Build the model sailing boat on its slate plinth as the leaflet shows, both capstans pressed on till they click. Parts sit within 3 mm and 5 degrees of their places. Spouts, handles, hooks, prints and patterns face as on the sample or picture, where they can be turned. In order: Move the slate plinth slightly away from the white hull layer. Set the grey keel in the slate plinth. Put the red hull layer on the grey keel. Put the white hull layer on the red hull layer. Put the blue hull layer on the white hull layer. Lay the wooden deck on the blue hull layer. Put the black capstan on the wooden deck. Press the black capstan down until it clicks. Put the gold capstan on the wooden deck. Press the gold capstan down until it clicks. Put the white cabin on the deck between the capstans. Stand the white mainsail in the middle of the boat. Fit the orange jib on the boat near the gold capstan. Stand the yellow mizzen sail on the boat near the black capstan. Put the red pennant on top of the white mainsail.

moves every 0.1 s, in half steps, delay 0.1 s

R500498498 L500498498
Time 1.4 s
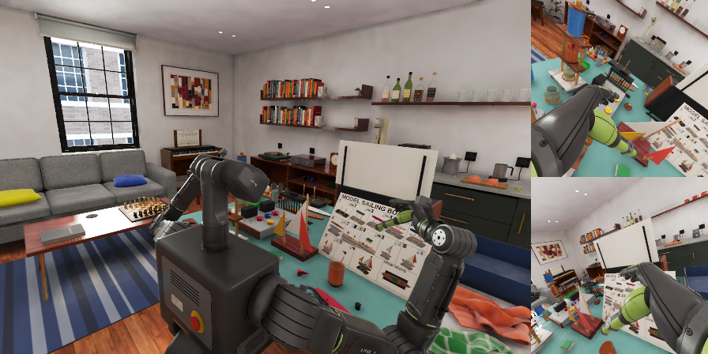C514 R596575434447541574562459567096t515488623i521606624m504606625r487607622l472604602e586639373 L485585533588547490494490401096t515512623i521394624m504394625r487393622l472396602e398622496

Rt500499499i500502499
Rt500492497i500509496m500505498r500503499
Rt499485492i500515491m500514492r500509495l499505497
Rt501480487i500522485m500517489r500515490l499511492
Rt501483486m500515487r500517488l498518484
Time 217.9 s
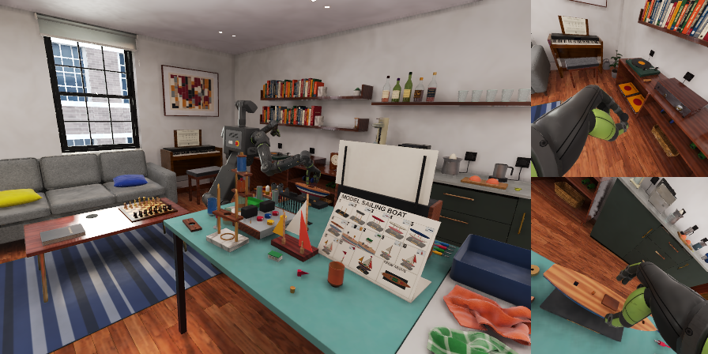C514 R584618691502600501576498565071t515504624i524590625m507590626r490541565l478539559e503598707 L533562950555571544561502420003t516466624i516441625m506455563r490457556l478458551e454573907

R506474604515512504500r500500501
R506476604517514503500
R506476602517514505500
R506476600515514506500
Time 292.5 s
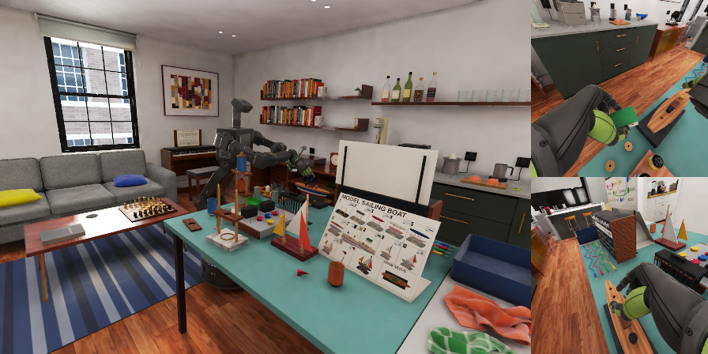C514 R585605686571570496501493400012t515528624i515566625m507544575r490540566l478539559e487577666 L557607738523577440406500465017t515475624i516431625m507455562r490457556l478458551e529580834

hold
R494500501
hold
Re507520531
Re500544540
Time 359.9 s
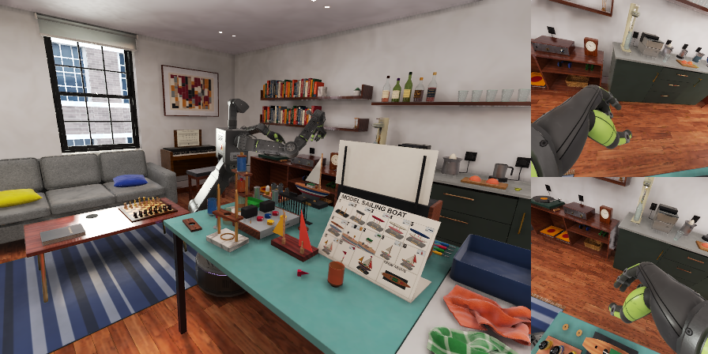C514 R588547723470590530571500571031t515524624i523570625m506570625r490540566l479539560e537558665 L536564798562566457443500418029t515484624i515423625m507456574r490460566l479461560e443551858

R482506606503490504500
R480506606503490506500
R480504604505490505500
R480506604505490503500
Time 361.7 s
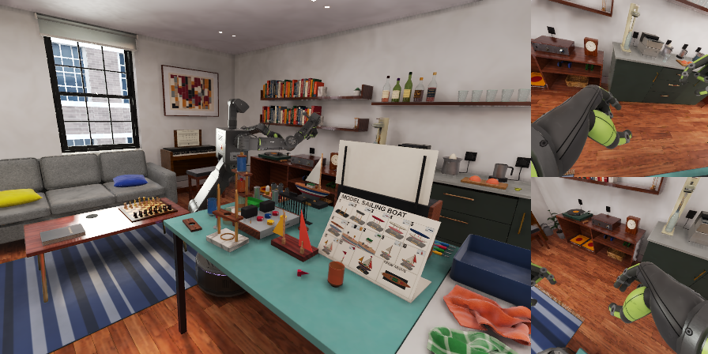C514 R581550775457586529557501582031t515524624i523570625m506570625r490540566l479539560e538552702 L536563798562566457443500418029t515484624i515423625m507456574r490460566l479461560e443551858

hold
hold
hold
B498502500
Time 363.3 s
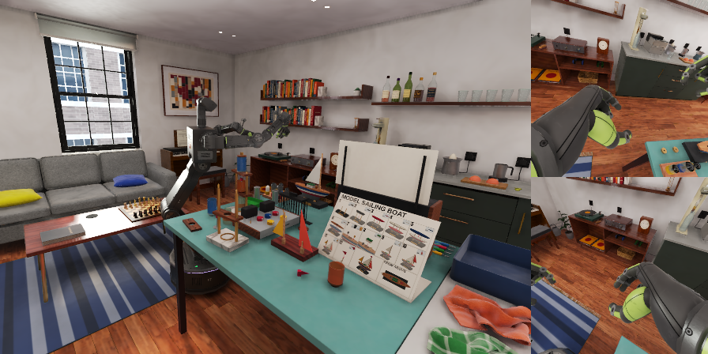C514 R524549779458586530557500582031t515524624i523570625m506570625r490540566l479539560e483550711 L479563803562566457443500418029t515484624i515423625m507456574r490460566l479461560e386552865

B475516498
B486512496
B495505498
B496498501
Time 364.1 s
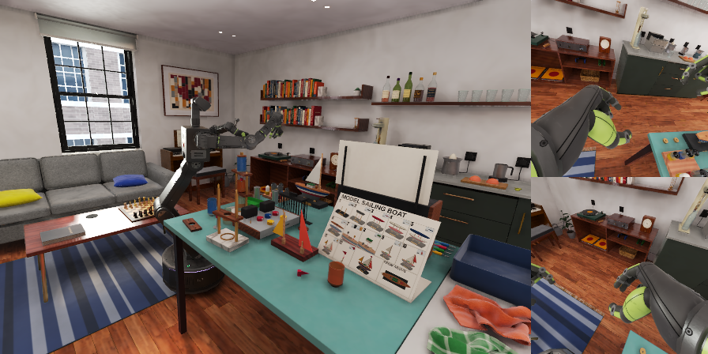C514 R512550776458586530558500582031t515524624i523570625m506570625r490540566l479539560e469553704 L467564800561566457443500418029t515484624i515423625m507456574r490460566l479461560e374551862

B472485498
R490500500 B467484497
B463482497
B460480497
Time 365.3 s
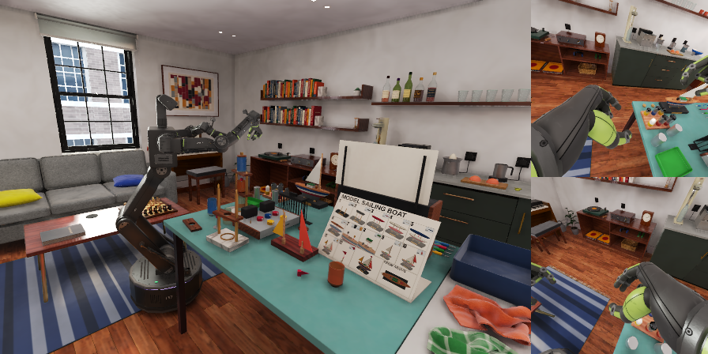C514 R471549721459586531560500580031t515524624i523570625m506570625r490540566l479539560e428551656 L427563747560566455440500420029t515484624i515423625m507456574r490460566l479461560e336552814

R497502505 B436466496
B434465496
R499502506 L499502508500500500500 B435465497
R501502504 B435465497
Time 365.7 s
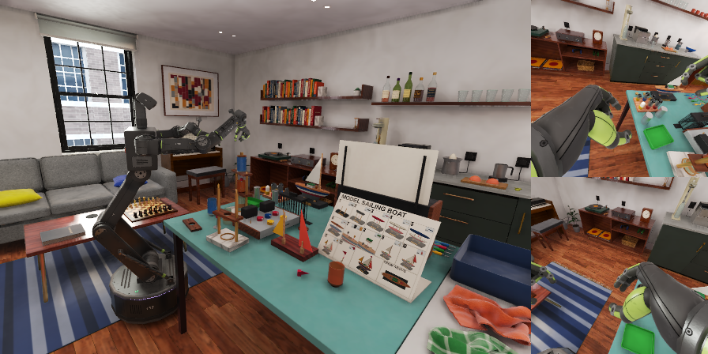C514 R450549695459586531561500579031t515524624i523570625m506570625r490540566l479539560e407550631 L407563721560566454439500420029t515484624i515423625m507456574r490460566l479461560e316552790

B434465496
B435466496
B435467496
B437468496
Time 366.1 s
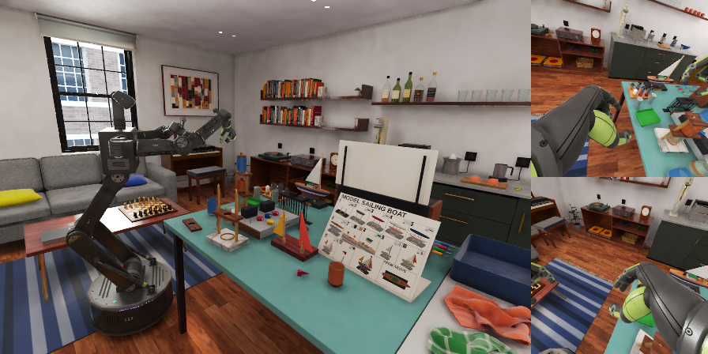C514 R431549669460586531562501579031t515524624i523570625m506570625r490540566l479539560e385549606 L387563695559566454438500421029t515484624i515423625m507456574r490460566l479461560e297552765

B438468495
R499502504500500500500 B440469496
L499504504 B443471496
B446473496
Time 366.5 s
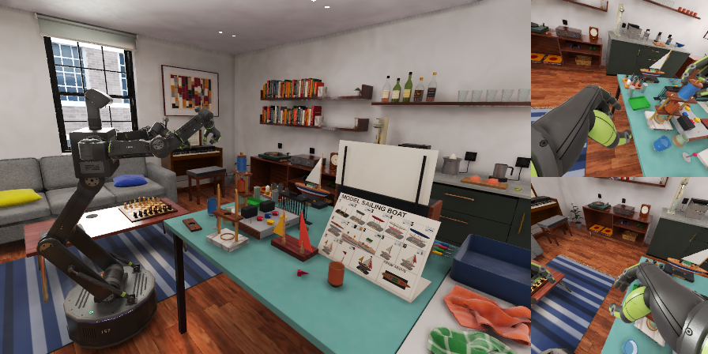C514 R411549644460586532563500578031t515524624i523570625m506570625r490540566l479539560e365549582 L368563671559566453437500422029t515484624i515423625m507456574r490460566l479461560e278552742

B448474496
B451475497
B455477497
B459479497
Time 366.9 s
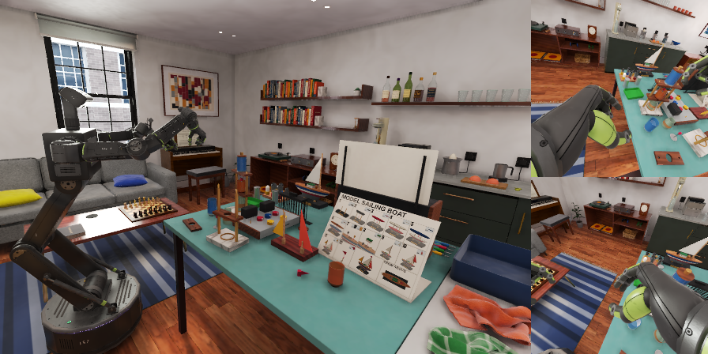C514 R394549624460586532564500577031t515524624i523570625m506570625r490540566l479539560e347549562 L351563652558566453437500423029t515484624i515423625m507456574r490460566l479461560e262552723

B462481497
B466483498
B472485498
B477487498
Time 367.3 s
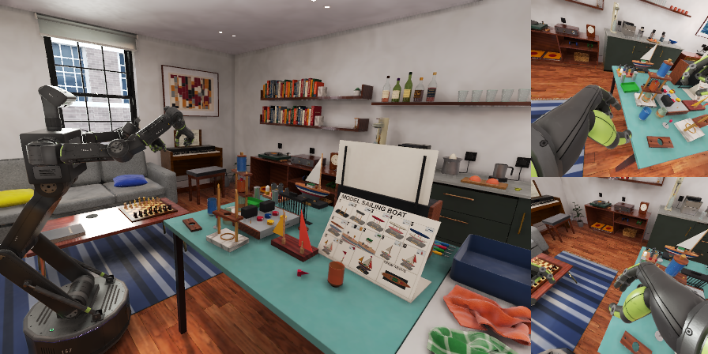C514 R382549610461586533564500577031t515524624i523570625m506570625r490540566l479539560e334549547 L340563638558566452436500423029t515484624i515423625m507456574r490460566l479461560e250552709

B480490499
B485493499
B490495499
B495497500
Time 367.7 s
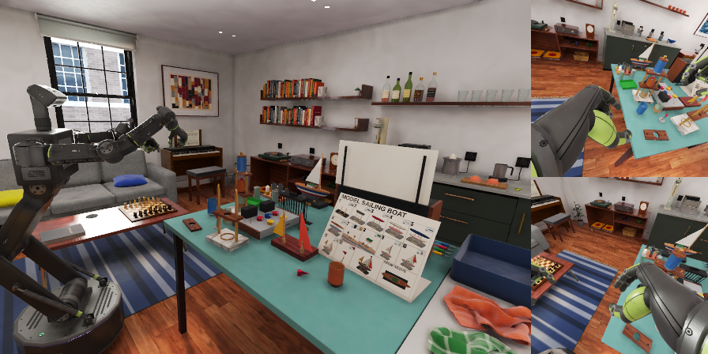C514 R376549603461586533565500576031t515524624i523570625m506570625r490540566l479539560e327549540 L334563631557566452436500423029t515484624i515423625m507456574r490460566l479461560e244552702

hold
hold
hold
hold
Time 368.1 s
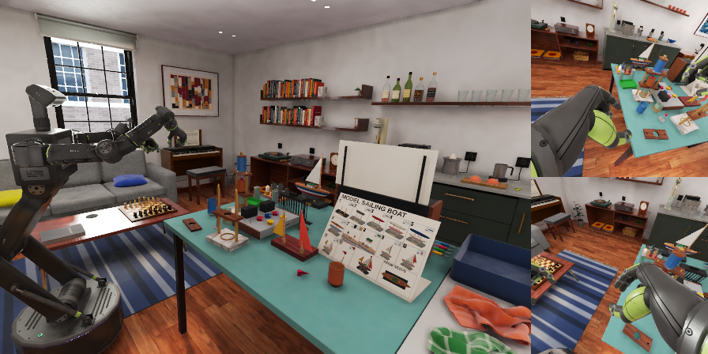C514 R376550602461586533565500576031t515524624i523570625m506570625r490540566l479539560e326549539 L334563631557566452436500423029t515484624i515423625m507456574r490460566l479461560e243552701

hold
R494498499 L492500501
B501498500
B503494501
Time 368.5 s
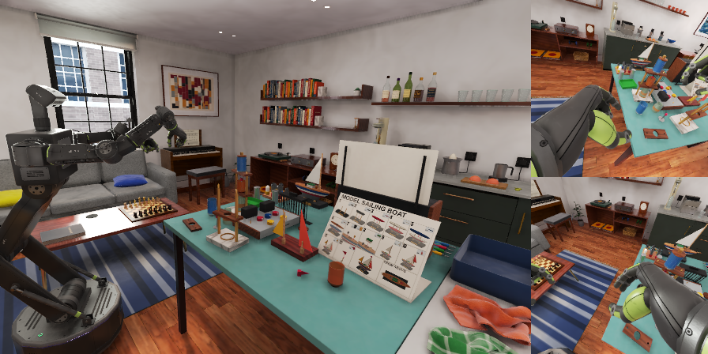C514 R376549602461586533565500576031t515524624i523570625m506570625r490540566l479539560e326549538 L333563630558566452436500423029t515484624i515423625m507456574r490460566l479461560e243552701

L501502504500500500500 B505490502
R500504500 B506486502
B508482502
B510478503
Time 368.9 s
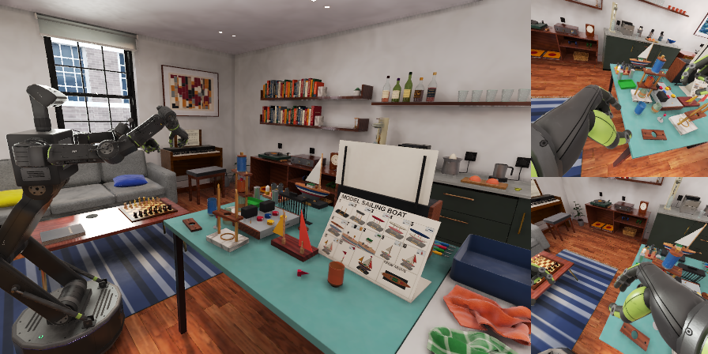C514 R380549599461586533564500577031t515524624i523570625m506570625r490540566l479539560e329549535 L337563627558566452436500423029t515484624i515423625m507456574r490460566l479461560e246552698

B511474504
L499504506 B513470505
B514467505
B516464505
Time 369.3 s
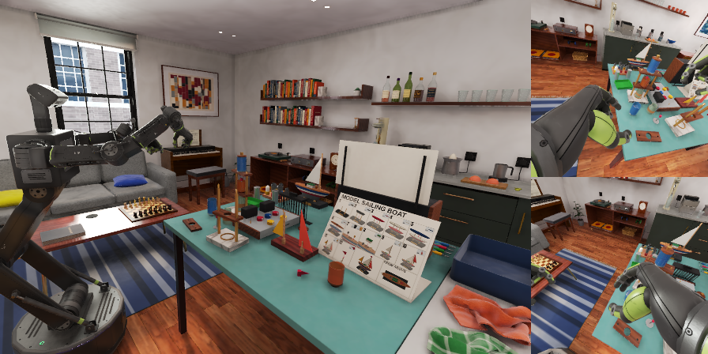C514 R388549592460586532563500577031t515524624i523570625m506570625r490540566l479539560e338550528 L345563619559566453437501422029t515484624i515423625m507456574r490460566l479461560e253552689

B518461506
B520458507
B520455507
B521451507
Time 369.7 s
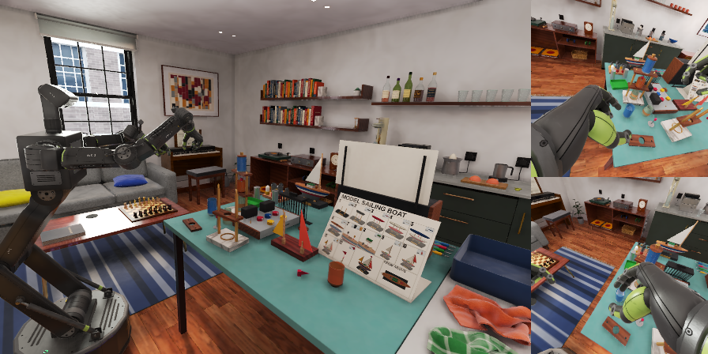C514 R403550584459586530562502579031t515524624i523570625m506570625r490540566l479539560e352551515 L359565611559566453439499421029t515484624i515423625m507456574r490460566l479461560e265551676

B523448508
R486498500 B524445508
B524445508
R521514503 B526443509
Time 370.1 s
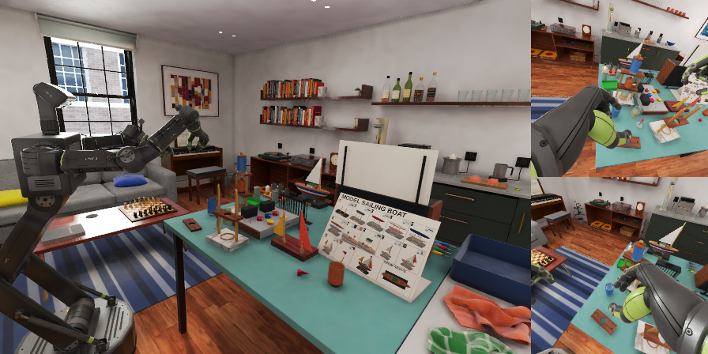C514 R414548567460586530560500580031t515524624i523570625m506570625r490540566l479539560e370552498 L370562593561565455440501420029t515484624i515423625m507456574r490460566l479461560e282550658

B528440509
R515506490 B528439508
R499496492 B528438508
B528436509
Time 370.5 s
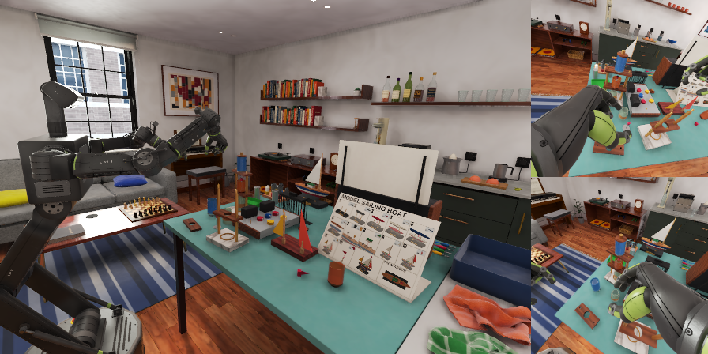C514 R439550552458586529558501582031t515524624i523570625m506570625r490540566l479539560e392550482 L394564577561566457442500418029t515484624i515423625m507456574r490460566l479461560e302551638

B529436510
B529435510
B529435510
B530434510
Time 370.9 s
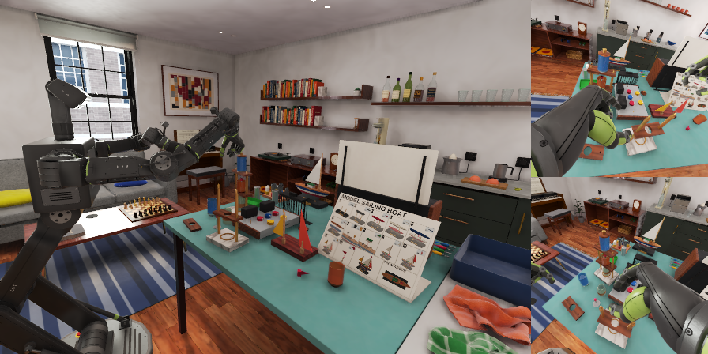C514 R460550536457586528555501583031t515524624i523570625m506570625r490540566l479539560e416550465 L414564560563566459445500416029t515484624i515423625m507456574r490460566l479461560e321551618

B530434510
B529435509
B529436509
B529436510
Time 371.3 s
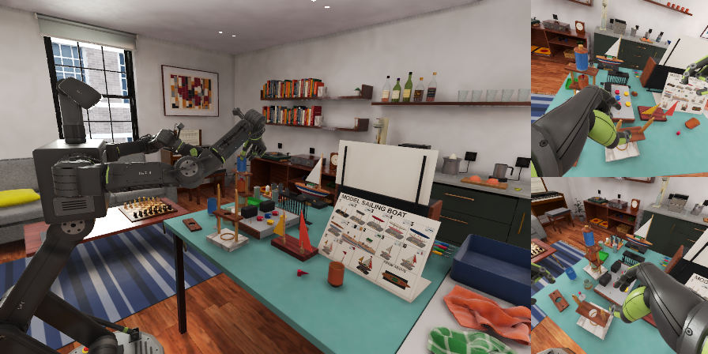C514 R483550520456586527553501585031t515524624i523570625m506570625r490540566l479539560e441550448 L437564542564566461447500415029t515484624i515423625m507456574r490460566l479461560e342551599

B528437510
B528438509
R498498498 B528439509
B526442509
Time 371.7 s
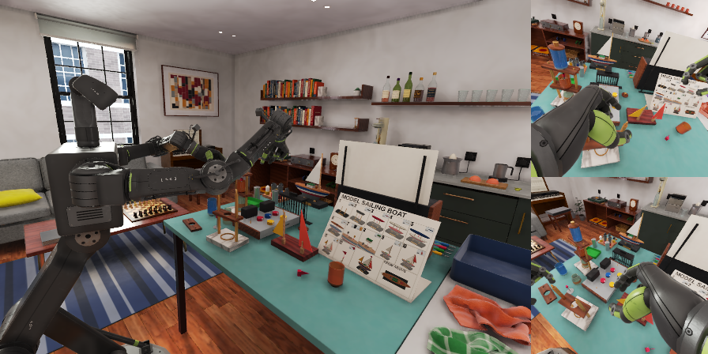C514 R505550507456586525550501586031t515524624i523570625m506570625r490540566l479539560e465550433 L458564527565566463450500413029t515484624i515423625m507456574r490460566l479461560e362551580

B525443508
B524445508
B523448508
B523450508
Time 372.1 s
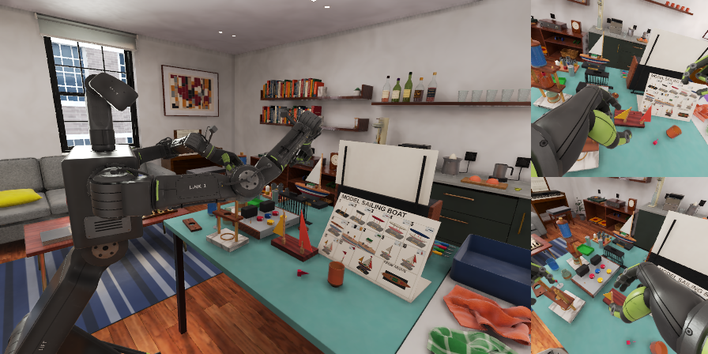C514 R525550494455586524548501588031t515524624i523570625m506570625r490540566l479539560e488550419 L478564514566566464452500412029t515484624i515423625m507456574r490460566l479461560e381551564

B521454507
B520455506
B518459506
B517462506
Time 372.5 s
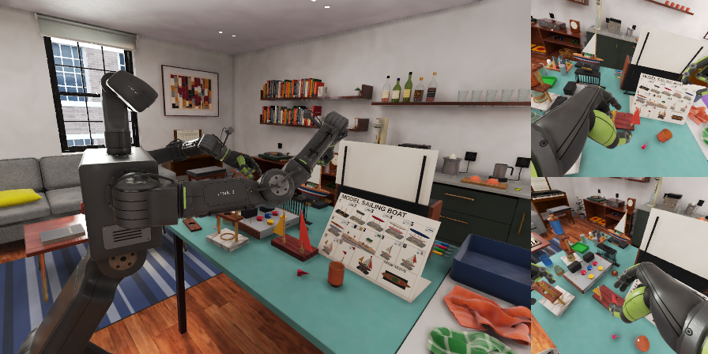C514 R542550485454586523546501589031t515524624i523570625m506570625r490540566l479539560e507550409 L495564503567566466454500411029t515484624i515423625m507456574r490460566l479461560e397551551

B515466505
B514469504
B512472504
B511476504
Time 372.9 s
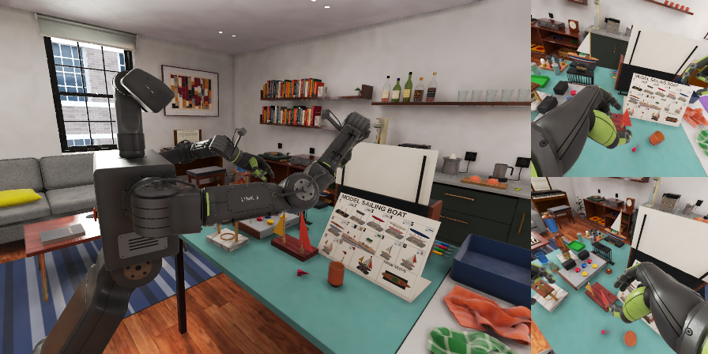C514 R555550478454586523545500589031t515524624i523570625m506570625r490540566l479539560e521550401 L506564496567566467455500411029t515484624i515423625m507456574r490460566l479461560e409551542

B509480503
B507484502
B505488502
B504492501
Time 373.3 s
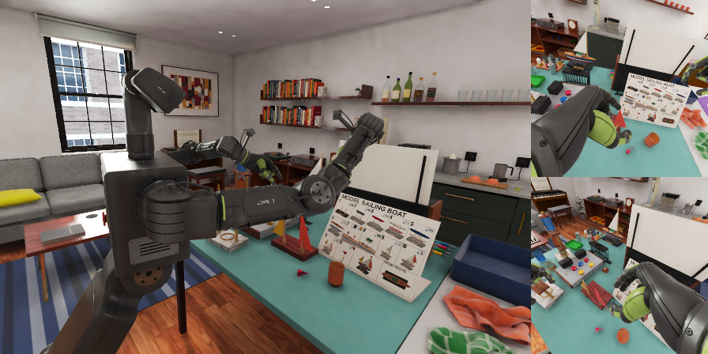C514 R562550474454586522544501590031t515524624i523570625m506570625r490540566l479539560e529550397 L514564492567566467456500410029t515484624i515423625m507456574r490460566l479461560e416551537

hold
hold
hold
hold
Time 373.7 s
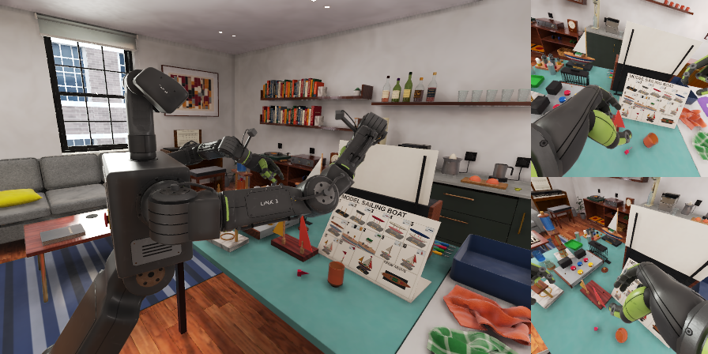C514 R563550474454586522544501590031t515524624i523570625m506570625r490540566l479539560e531550396 L514564491567566467456500410029t515484624i515423625m507456574r490460566l479461560e418551535

hold
hold
R496508501500502500500t500504500i500495500m500495500
R493522507
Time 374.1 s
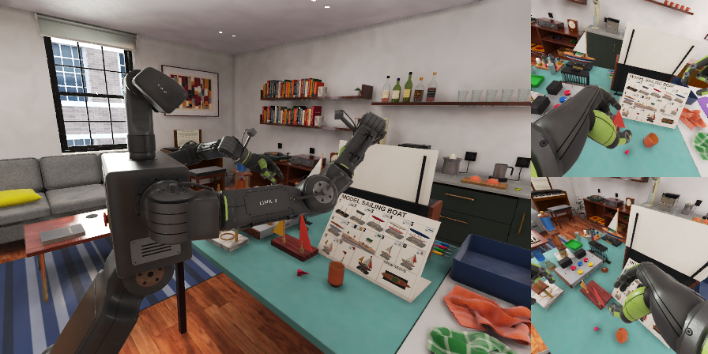C514 R563550474454586522544501590031t515524624i523570625m506570625r490540566l479539560e531550396 L514564491567566467456500410029t515484624i515423625m507456574r490460566l479461560e417551535

R488544516500506498500t500504500i500495500m500495500
R486560525497510496500t500504500i500497500m500496500
R483576531497512496500i500498500
R481584535499512496500t500501500m500499500
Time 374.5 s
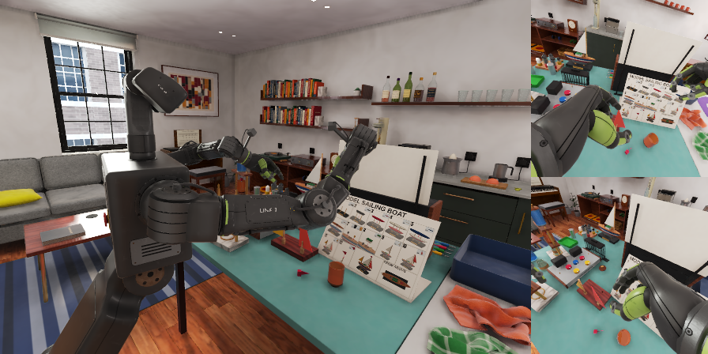C514 R561561479457587524549501587020t515529624i523564625m506564625r490540566l479539560e531559395 L514564491567566467456500410029t515484624i515423625m507456574r490460566l479461560e417551535

R481590535499514496500t500507498i500495498m500496498r500500498l500501498
R479590536497514496500t500501500i500499500m500499500r500500499l500500499
R479588536497514496500t500506499i500497499m500497499r500500498l500500499
R481588535497514496500t501508498i499496499m500496499r500500497l500500497
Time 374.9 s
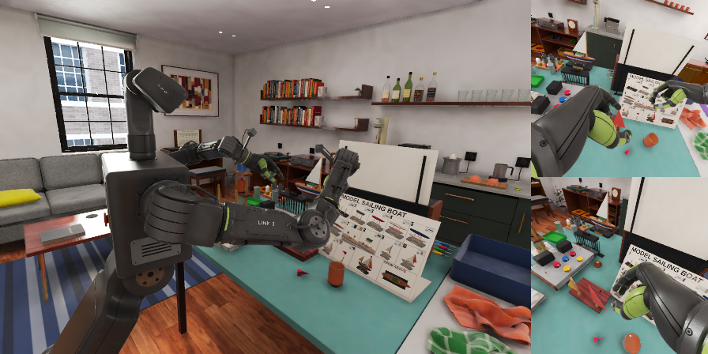C514 R557581487461588526558501582014t515533623i523561625m506561624r490540565l479539559e529573396 L514564491567566467456500410029t515484624i515423625m507456574r490460566l479461560e417551535

R481588535499512496500t500498501i500502501m500502501r500500501l500500501
R481588535499512496500
R481588535497514494500i501504501r500500502l500500502
R481588535497514496500r500500501l500500501
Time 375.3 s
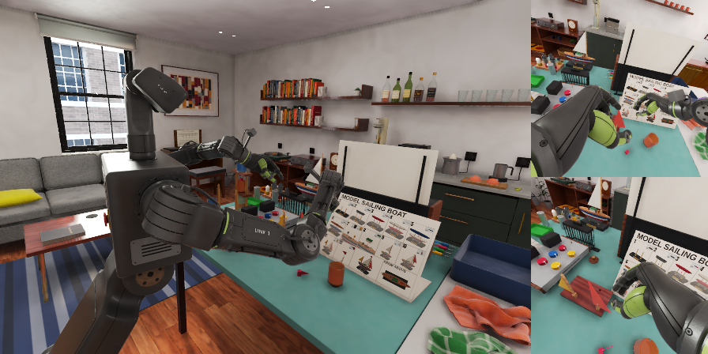C514 R553600496466590529565500576015t515532624i523562626m506562625r490540565l479539559e524584397 L514564491567566467456500410029t515484624i515423625m507456574r490460566l479461560e418551535

R481580531499510496500
R482570525499508496500
R486548514e487514508
R489528508
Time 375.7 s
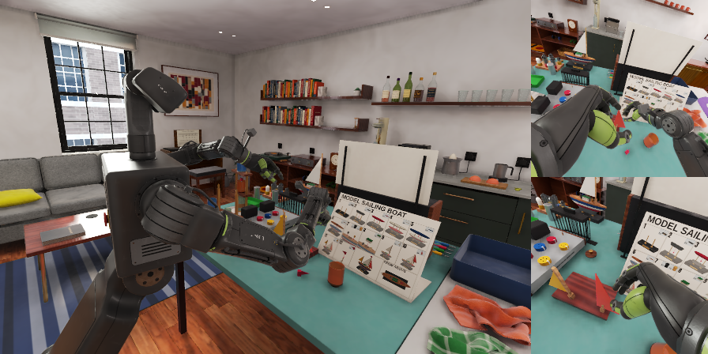C514 R550617503471591530571499571017t515531624i524563625m506563626r490540566l478539560e518591401 L514564491567566467456500410029t515484624i515423625m507456574r490460566l479461560e418551535

R496510501
R498502498
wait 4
R499496496
R501496494
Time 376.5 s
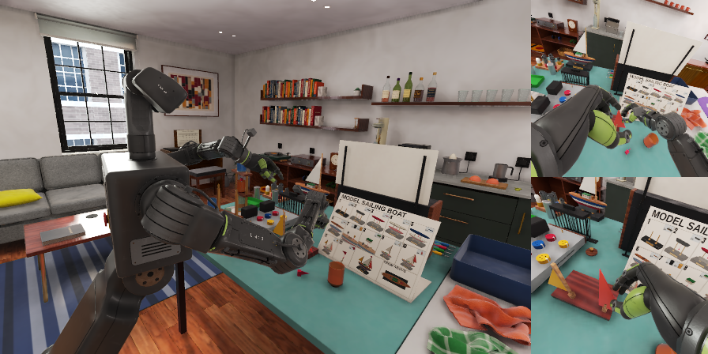C514 R549620503471591530571499571017t515531624i524563625m506563626r490540566l478539560e517592401 L514564491567566467456500410029t515484624i515423625m507456574r490460566l479461560e417551535

R503496493
R501498494
hold
hold
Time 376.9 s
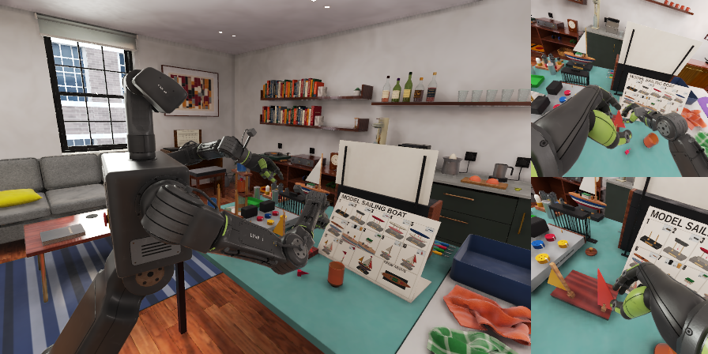C514 R549620503471591530571499571017t515531624i524563625m506563626r490540566l478539560e518592401 L514564491567566467456500410029t515484624i515423625m507456574r490460566l479461560e417551535

R494508501
R488518504500502500500
R485530506
R483536509
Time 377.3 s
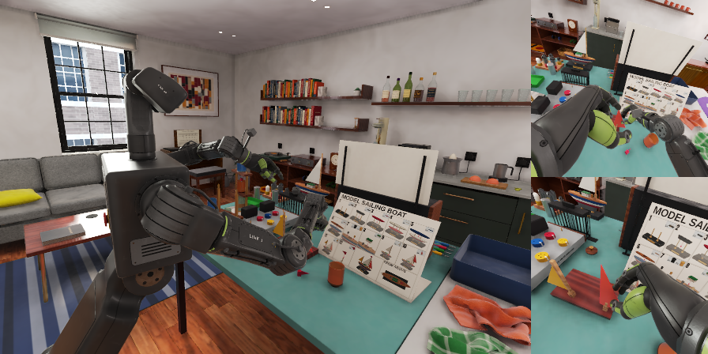C514 R548623504471591530571499570017t515531624i524563625m506563626r490540566l478539560e517593401 L514564491567566467456500410029t515484624i515423625m507456574r490460566l479461560e417551535

R485534508
R491524505
R496510503502500500500
hold
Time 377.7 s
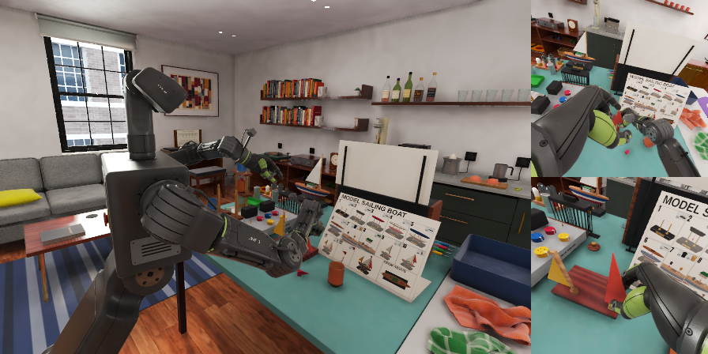C514 R546629506471591530571499570017t515531624i524563625m506563626r490540566l478539560e514596402 L514564491567566467456500410029t515484624i515423625m507456574r490460566l479461560e417551535

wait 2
Rt501511499i498494499m498492497
hold
Rt501511499i498494499m499492497
Rt501507498i499494498m500493497
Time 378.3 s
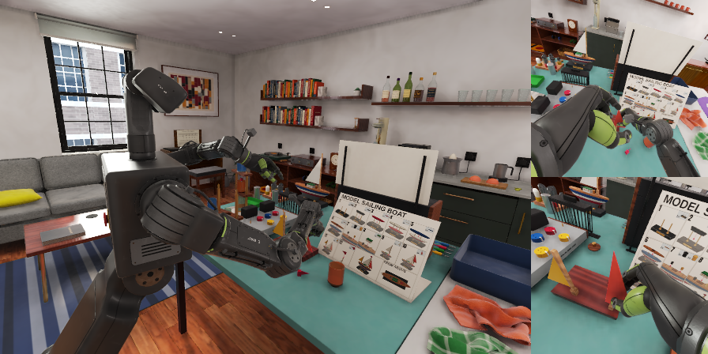C514 R546630506471591531571499570005t516538624i522558625m505557623r490540566l478539560e514596403 L514564491567566467456500410029t515484624i515423625m507456574r490460566l479461560e417551535

Rt501506498i499494498m500493497
Rt501509497i499493498m500493497
Rt501513495m500493496
Rt501517494i499494498m500493496
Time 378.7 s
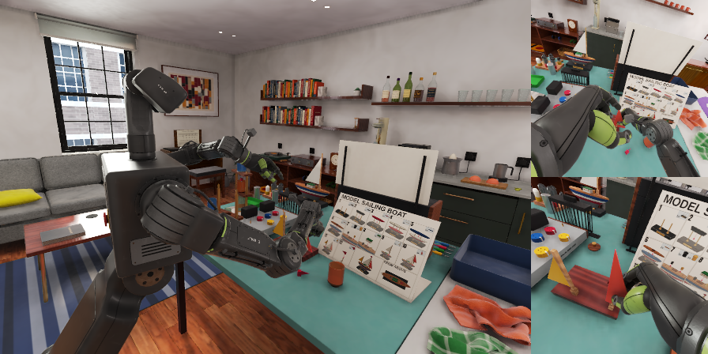C514 R546630506471591531571499570000t516541624i521554623m504553622r490540566l478539560e514596403 L514564491567566467456500410029t515484624i515423625m507456574r490460566l479461560e417551535

Rt501518493i499493497m500492495
Ri499491496
Rt501520491
hold
Lt500494500i500506500
R500490498 Lt500498500i500502500
R499482496 Lt500493499i500506499m500500499r500500499l500500499
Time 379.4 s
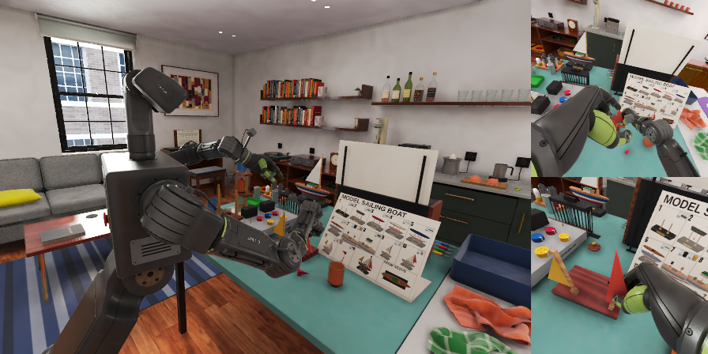C514 R546630506471591531571499570000t516542624i520554624m503553622r490540566l478539560e514596403 L514564491567566467456500410028t515483624i515424625m507456574r490460566l479461560e417551535

R500476498 Lt500496500i500505500m500500501r499500500l501500500
R500472498 Lr499500500
R497468496 Lt500498501r500500501
R499462494 Lt500497500i500503500
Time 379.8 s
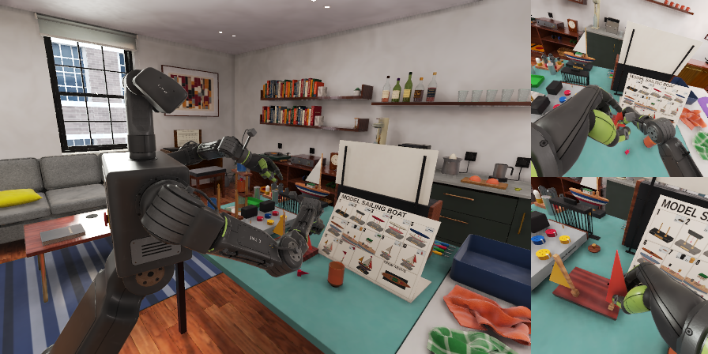C514 R546626506471591531571499570000t516542623i520554624m503553622r490540566l478539560e515595403 L514564491567566467456500410019t515477624i515430625m507456574r490460566l479461559e417551535

R502448490 Lt500499500i500502500
R507432483500498500500t499506498m502494498 Lt500495499i500507499m500500498r500500499l500500499
R517422469500496500500t499508497 Lt500499500i500502500m500500499l499500500
R523416456500494500500t500510496 Lt500494499i500505499m500500498r500500498l500500499
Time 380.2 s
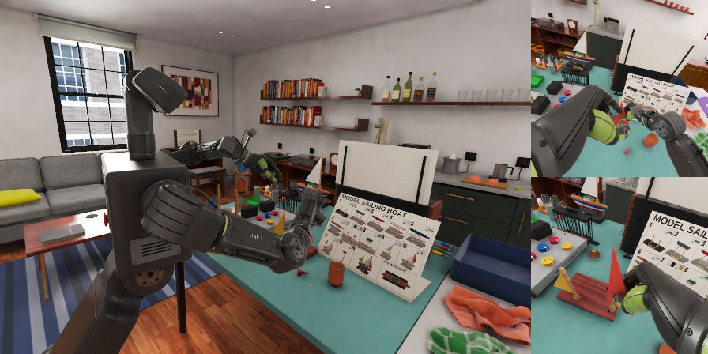C514 R546615504471591531571499570000t516542624i520554624m503552621r490540566l478539560e517592402 L514564491568566467456500410015t515475624i515433625m507456574r490460566l479461560e417551535

R528410447500494500500t500514495m501493497 Lt500500501i500497500m499500501r500500501l500500501
R526410447500494502500t501518493m500492496e532458475 Lr500500501
R527410449500494502500t501519492m500492495
R528410449500494500500
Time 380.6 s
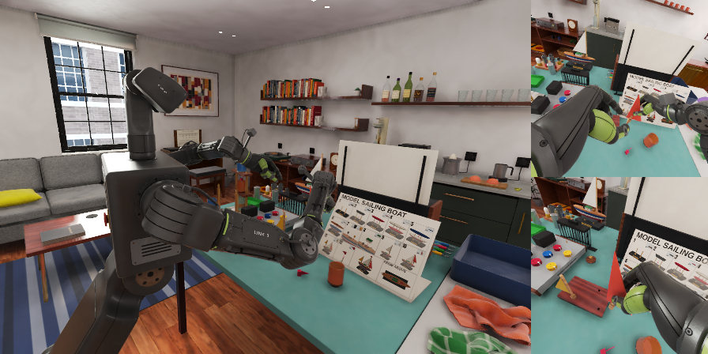C514 R552597494470591530568499573000t516540624i520553623m506551622r490540566l478539560e524585396 L514564491567566467456500410012t515473624i516434625m506456574r490460566l479461560e417551535

R527410449500494500500
R527410449500494500500
R527410449500494500500
R527412449500494500500
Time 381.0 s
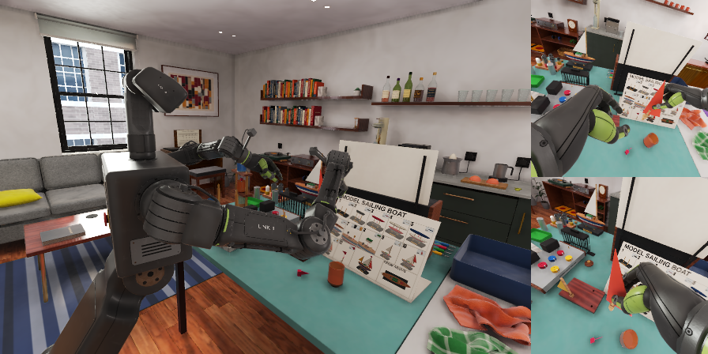C514 R558578483469591528565498576000t516541624i520553623m506551622r490540566l478539560e529575392 L514564491567566467456500410014t515473625i516433625m506456574r490460566l478461560e417551535

R527410449500494500500
R526410447500496500500
R526410447500496500500
R527412449500494500500
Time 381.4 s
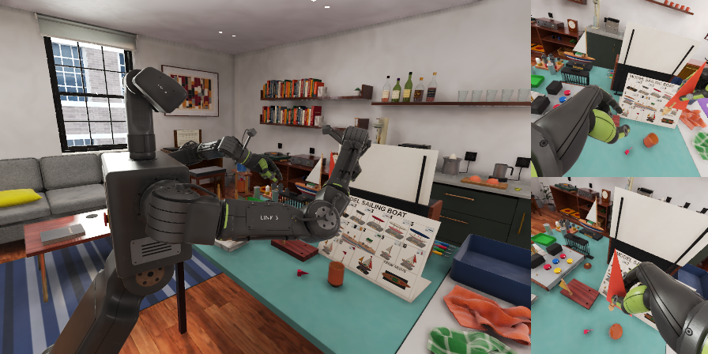C514 R564559473468591527562498579000t516541624i520553623m506551622r490540566l478539560e533563390 L514564491567566467456500410014t515473625i516433625m506456574r490460566l478461560e417551535

R523420454500494500500
R520430458500496500500
R513448470500496500500
R507466481
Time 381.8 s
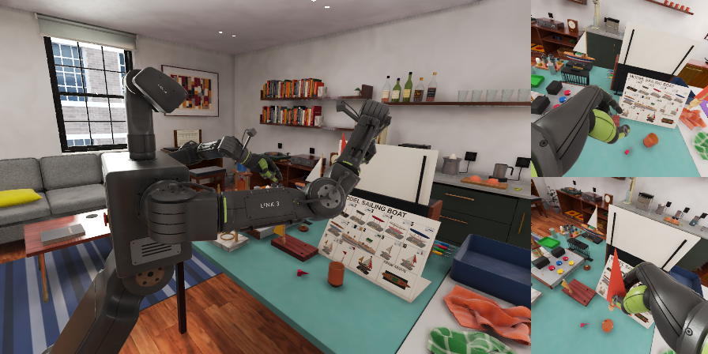C514 R570542463467591526559499581000t516541624i520553623m506551622r490540566l478539560e534548388 L514564491567566467456500410014t515473625i516433625m506456574r490460566l478461560e417551535

R501484492
L498500498
L499510496500498500500
L503526493500496500500
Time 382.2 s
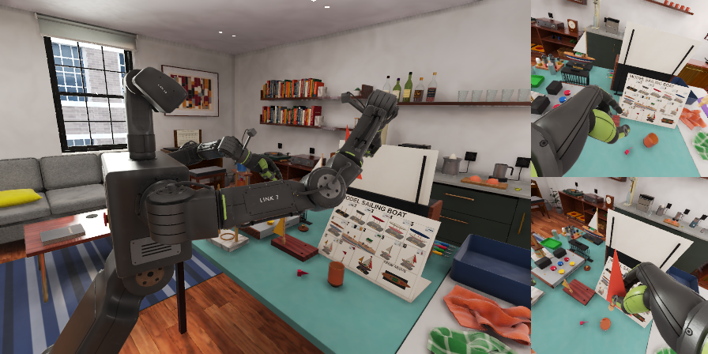C514 R571537460466591525558499582000t516541624i520553623m506551622r490540566l478539560e533544388 L514564491567566467456500410014t515473625i516433625m506456574r490460566l478461560e417551535

L508550489500494500500
L512576484500490500500
L515592481500488500500e534550487
L517598479500488502500e536550484
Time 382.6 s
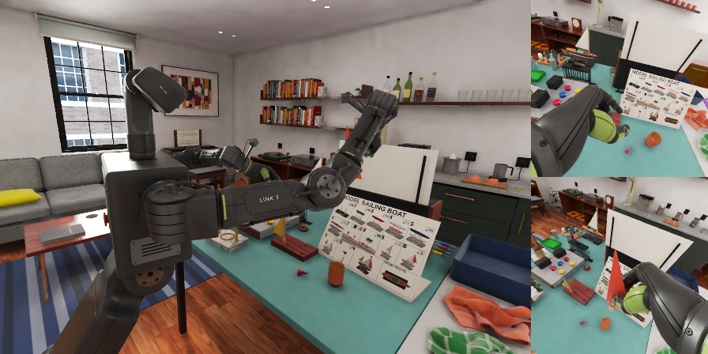C514 R571537460466591525558499582000t516541624i520553623m506551622r490540566l478539560e533544388 L516575489569566470461500408014t515473625i516433625m506456574r490460566l478461560e422557534

R498498498 L517602479500488502500e541556475
L517602479502486500500e538560474
L517600479502486500500e536562470
L517600479500488500500e533560466
